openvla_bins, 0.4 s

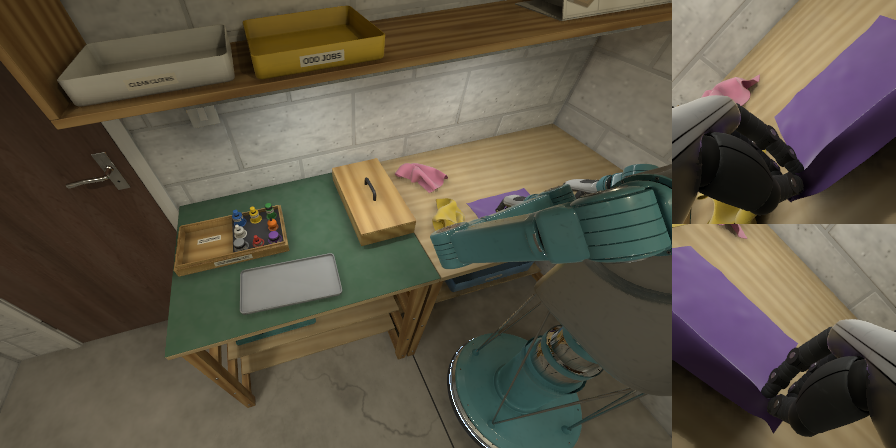R 732 -52 977, 5 66 75, -27 -71 64, 0, tips 14 46 122, 25 52 124, 3 54 124. L 535 -3 948, 6 66 75, 27 71 -65, 0, tips 15 -43 123, 22 -54 125, 3 -51 123. Base. Camera 1609, -6 -66 -75

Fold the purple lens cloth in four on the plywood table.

130 133 126 128 128 128 0 128 128 128 128 128 128 128 128 128 130 133 126 128 128 128 0 128 128 128 128 128 128 128 128 128 128 128 128
